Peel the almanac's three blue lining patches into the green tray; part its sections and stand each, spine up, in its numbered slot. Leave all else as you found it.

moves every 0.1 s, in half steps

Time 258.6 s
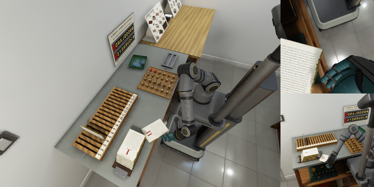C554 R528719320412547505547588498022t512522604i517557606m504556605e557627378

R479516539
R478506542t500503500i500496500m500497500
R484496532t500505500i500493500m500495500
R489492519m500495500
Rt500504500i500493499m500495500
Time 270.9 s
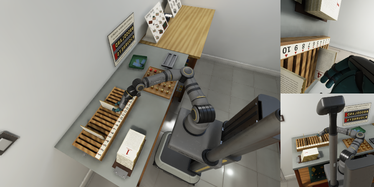C554 R453684358423562518485510402021t512522605i518556606m504556605e565656399

R596484422558428497500
R595492420557428495500
R594498422559426494500
R592502423559426494500
R592506423559426494500
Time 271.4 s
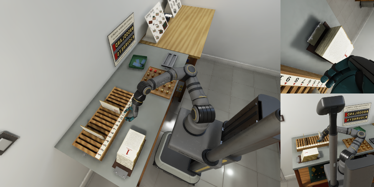C554 R472683342420560503532547418022t513522604i518556606m504556605e567651398

R590510424557428495500
R589514427557428495500
R588518429558428497500e472462478
R587522432558428497500e466462474
R585530436557428495500
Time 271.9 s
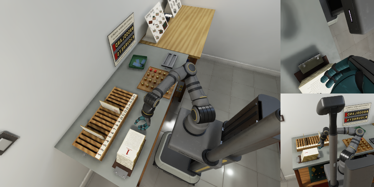C554 R490686327423563489563570467022t513522604i518556606m504556605e563643395

R579540443557430495500
R562548453548442495500
R541552465539454497500
R519546480523472498500
R504536489
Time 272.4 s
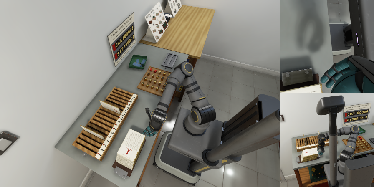C554 R500696318430569482568572511022t513522604i518556606m504556605e555636388

R498522496
hold
hold
hold
hold
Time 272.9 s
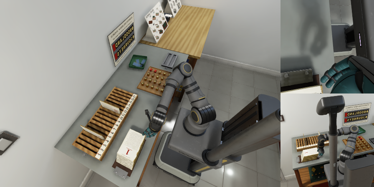C554 R500698318430569482568572513022t513522604i518556606m504556605e553635387

R492502502496500500500
R483504501493500499500
R479504499
R480502496
R486500493507500501500
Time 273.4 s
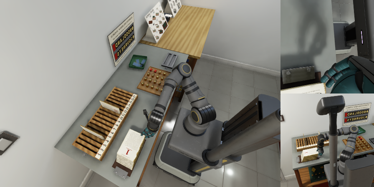C554 R497698317431569480569572511022t513522604i518556606m504557605e552637387

R489500492520500504500
R493500490529500506500i499500500m500500501
R495500489533500509500
R494500487538500511500
R496500486543500511500i499499499m500502501
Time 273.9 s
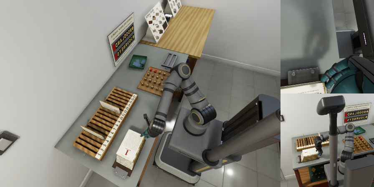C554 R497698316428569494566571525022t513522604i518558606m504555604e547630379

R495502485548500513500i499498499e457456410
R496502486548500513500m500503502
R497500488536500510500i499496499
R495500494i499495499m499504502
Ri499494499m499505502
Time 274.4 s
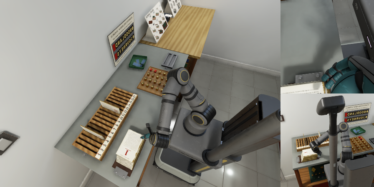C554 R497698315424564511562566543023t513522604i518560606m504555605e541623364

hold
Rm500505502
Ri501501500
Rm500506502
R503502501503500501500
R512502503508500503500
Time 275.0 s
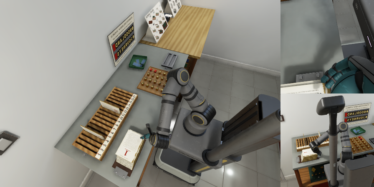C554 R496698314424564512562566543021t513522604i518556605m504555605e540623363

R520498506505500502500
R523492511496500500500
R518488514488500497500m499504502
R510490513488500497500m500498499
Rm500496498
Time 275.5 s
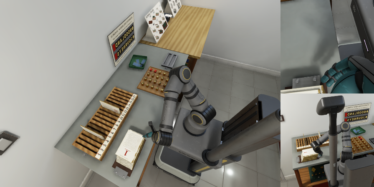C554 R500697316424565509562567541023t513522604i518556605m503560606e543622366

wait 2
Rm500499500
R501498502
R504486509
R503476516499498498500
R479476517498492492500
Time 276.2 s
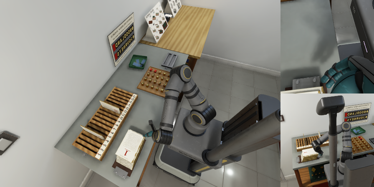C554 R500695317424565509562567541022t513522604i518556605m503557605e545622368

R448484511494484483500
R410492501491474471500
R381496492489466463500
R365500486490462460500e420562476
R359502483489460459500e410572459
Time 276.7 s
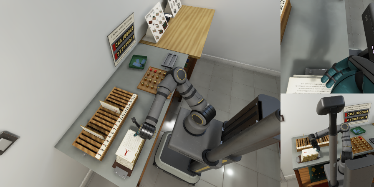C554 R484693316438578493566557549022t513522604i518556605m503557605e538629369

R359508478487460459500
R363512476487460459500
R386516479490466465500
R414518481492472473500
R449518486496482482500
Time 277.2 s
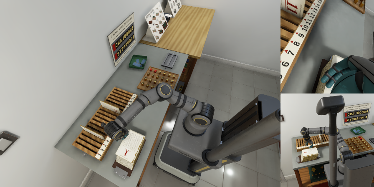C554 R460696311465590475566543562022t513522604i518556605m503557605e521643354

R475516490497488488500
R500512491
R517506490
R533502485
R544498481
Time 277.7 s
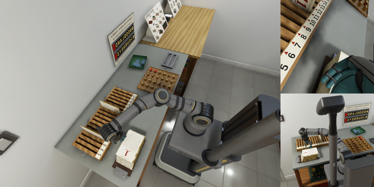C554 R459699308472592472565540564022t513522604i518556605m503556605e519646350

R550498479
R550498479
R541490485497502504500
R535480490493504508500
R552468493483508519500
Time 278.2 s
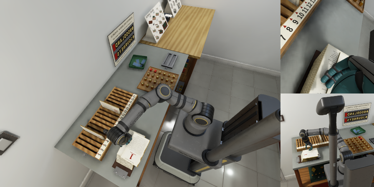C554 R468697305469591471565542563022t513522604i518556605m503556605e522642355

R579462489473514533500e562462593
R606464485467518542500
R619472481464522546500
R627482478461522545500
R623490475463520544500e593480580
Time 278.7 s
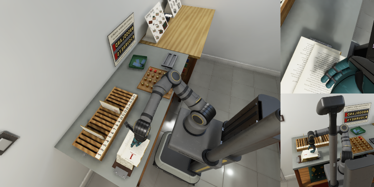C554 R485691301443571459556570545022t513522604i518556605m503556605e537634374

R607498474467516538500
R584502476475512527500
R552502484484508517500
hold
hold
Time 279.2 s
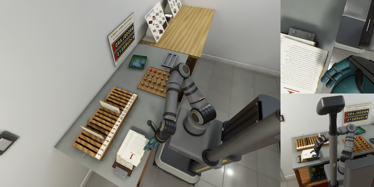C554 R501690296427552455544585528022t513522604i518556605m503556605e548632382

hold
hold
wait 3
R497498504
hold
hold
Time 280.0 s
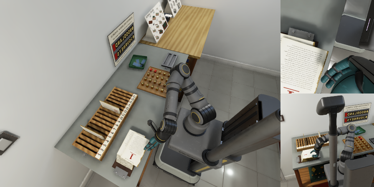C554 R501690297427552455544586527022t513522604i518556605m503556605e548632382

hold
hold
R512522488500506500500
R520546477500510500500
R520564477
R509566487500506500500
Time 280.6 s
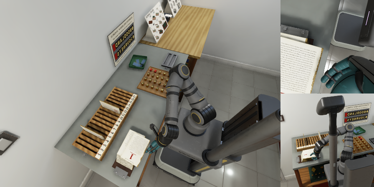C554 R503697294425552458545586526022t513522604i518556605m503556605e546630378

R487552506
R469534519
R458516524
R458504524t500502500i500498500m500498500
R468496517t500504500i500496500m500495500
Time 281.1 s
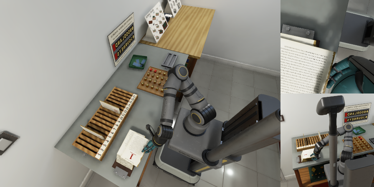C554 R497702297425552458545586525020t513523604i518555605m503556605e544630377

R483492510
Rt500504500i500496500m500495500
Rt500504500i500496500m500495500
Ri500496500m500495500
Rt500504500i500496500m500495500
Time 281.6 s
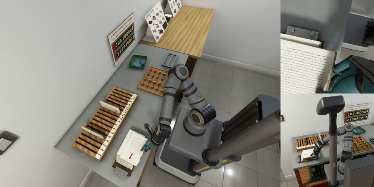C554 R496701297425552458545586525008t513528604i518550605m503548605e545631378

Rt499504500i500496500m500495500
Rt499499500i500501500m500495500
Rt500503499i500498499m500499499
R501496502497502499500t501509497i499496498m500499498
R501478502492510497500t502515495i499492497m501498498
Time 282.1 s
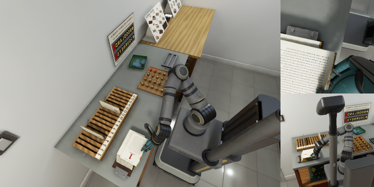C554 R496701297425552459545586524004t513530604i518547604m503546605e545631378

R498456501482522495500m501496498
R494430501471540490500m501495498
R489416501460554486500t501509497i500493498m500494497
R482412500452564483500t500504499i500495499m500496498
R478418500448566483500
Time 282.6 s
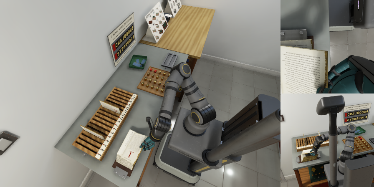C554 R494687298418550472554583489001t514532604i518547605m504545605e549632382

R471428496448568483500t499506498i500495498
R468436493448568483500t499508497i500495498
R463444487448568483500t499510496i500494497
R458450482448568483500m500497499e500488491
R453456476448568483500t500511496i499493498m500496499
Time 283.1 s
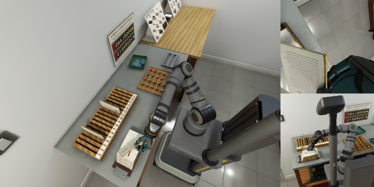C554 R486675296416554493546563437001t514532604i518546604m504545605e551630382

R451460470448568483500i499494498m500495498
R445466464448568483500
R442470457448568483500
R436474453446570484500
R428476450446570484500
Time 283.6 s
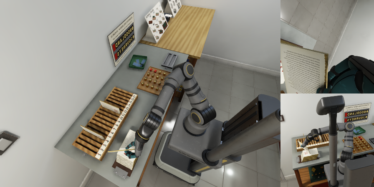C554 R475670289424564510513530405000t514532604i518546605m504544605e549623374

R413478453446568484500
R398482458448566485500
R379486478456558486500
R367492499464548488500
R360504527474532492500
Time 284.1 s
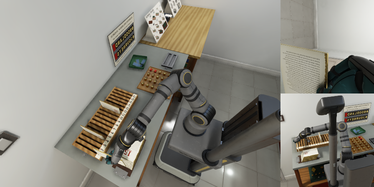C554 R454667283438577517474500403000t514532604i518546605m504544605e542619359

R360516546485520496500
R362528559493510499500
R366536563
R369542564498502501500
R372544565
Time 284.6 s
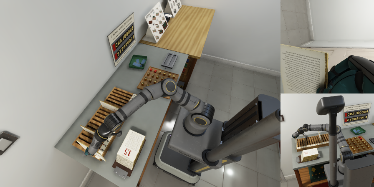C554 R427673293440578516468495406000t514532604i518546605m504544605e527634357

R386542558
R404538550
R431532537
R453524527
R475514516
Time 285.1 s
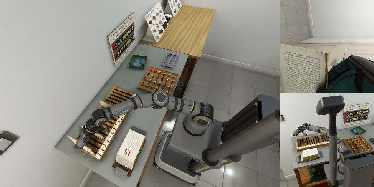C554 R410679302440578516467495406000t514532604i518546605m504544605e518649348

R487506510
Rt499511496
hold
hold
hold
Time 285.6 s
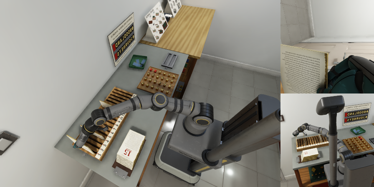C554 R409680302440578517468495406000t513532604i518546605m504544605e517651346

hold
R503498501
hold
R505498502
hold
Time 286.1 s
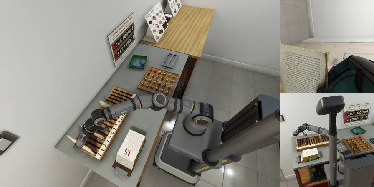C554 R409680302440578517468495406000t513532604i518546605m504544605e517651347

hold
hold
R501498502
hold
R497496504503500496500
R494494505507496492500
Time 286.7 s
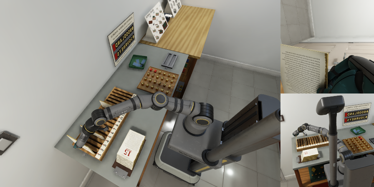C554 R409680302440578517468495406000t513532604i518546605m504544605e517651347

R491494504511494486500
R496498502511494486500
R501506502
R502510504e500514453
R499514507e501512473
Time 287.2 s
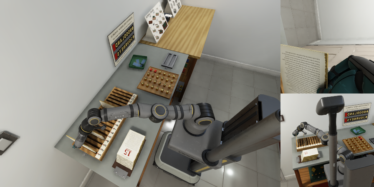C554 R408680303445581520470503405000t513532604i518546605m504544605e515654331

R496522506e500514480
R494530505e499516503
R492530506503500505500e493510537
R492526506504500509500e494506563
R497526504506500513500e499498582
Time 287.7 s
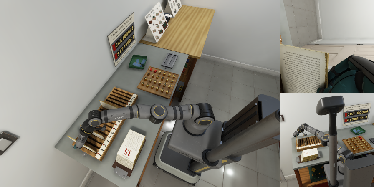C554 R407685304444580521470504405000t513532604i518546605m504544605e515657333

R506532499506500513500
R515538495507500514500t498506498i500496499m500497498
R521544492508500516500
R522536494504500514500
hold
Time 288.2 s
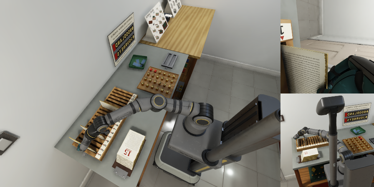C554 R409692303436573525469506405001t513532604i518546605m504545605e516655348

R509510500t499509497i500495498m500496498
Rt499507498i500497499
R501500502500498500500
Rm500497499
hold
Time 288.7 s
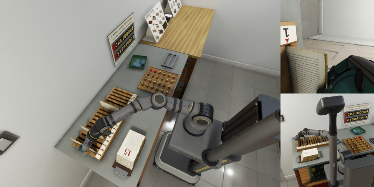C554 R409694302435572524470505405001t513532604i518546605m503545605e517654350

hold
R503496501t499504499i500498499m500498499
Rt500501500i500499500m500499500
R504494500t500499500i500501500m500501500
R504494500t500499500i500502500m500502500
R508484498t500498500i500502500m500503500
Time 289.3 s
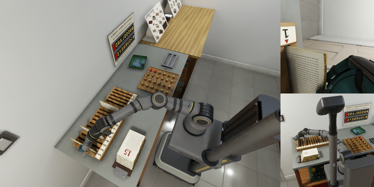C554 R410693302435572524470505405004t513530604i518548605m503546605e517654350

R514472498503498501500t500501500i500499500m500499500
R539458499509488500500t500496500i500504500m500504500
R570450502520472500500t500492500i500508500m500509500
R604452513530456499500t500493500
R628462523539444499500t500495500
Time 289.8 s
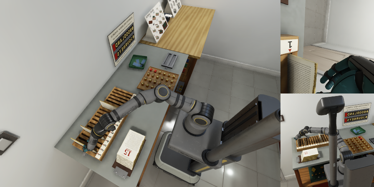C554 R421685302431569522485516402019t513524604i518555605m503555605e521647357

R642474533544438499500i499502500
R648484536546434498500
R649492540547432497500e568476583
R648498541547430497500
R648502543549430497500m501501500
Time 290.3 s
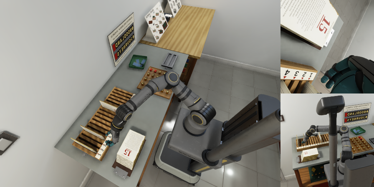C554 R449683309424564510527545415021t513522604i517556605m503556606e534639374

R647506543549428497500
R648510541549428497500
R645514540551428496500
R646520537551426496500
R642526533552426498500
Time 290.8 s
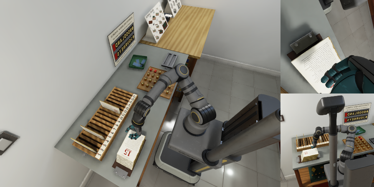C554 R478685316423564495560568457022t513522604i517556605m504557606e548636385

R636536526552424498500e548498526
R624546519552426498500e535498517
R595556508545438496500
R563560501534452497500
R530552497521472497500
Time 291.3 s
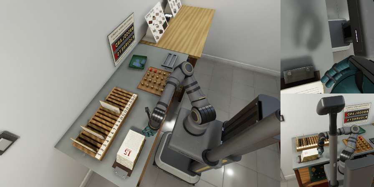C554 R499695318429568483568573508022t513522604i517556605m504557606e555635388

R510538498510484498500
R499522498
hold
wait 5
R498500501
hold
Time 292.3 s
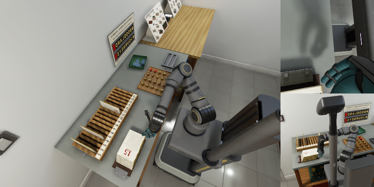C554 R499699317431570481568572513022t513522604i517556605m504557606e553635387

hold
hold
R491502500496500500500
R484502499493500499500
R480504496
R482504495497500499500
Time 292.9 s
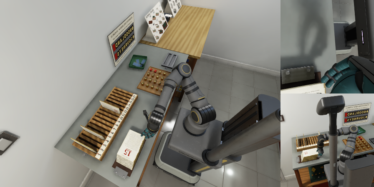C554 R497700317431569479569572511022t513522604i517556605m504558606e552636387

R486500493508500503500
R488500493520500506500
R488500488528500509500m500498500
R492500488533500509500
R494500487537502509500m499500500
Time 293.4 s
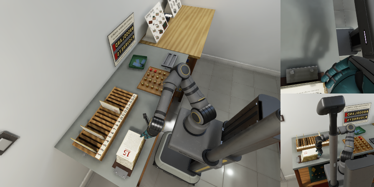C554 R496699316429569490567571522022t513522604i518559606m504556605e548631381

R496502486543500511500
R498502486548500513500i500497499
R499502485548500513500i500496499m500502501
R508500489541500512500m500503502e470474423
R517496494528500509500i499495499m500504502
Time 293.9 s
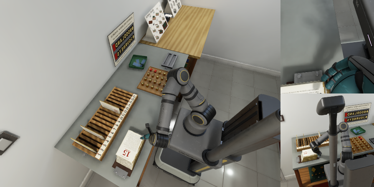C554 R496699314424564510562566543021t513522604i518558605m503554604e541623364

R522492505508500503500i499494499m500505502
R520488515490500498500i500499500
R514488516i500502500m500501500
R507492510490500498500m500499500
hold
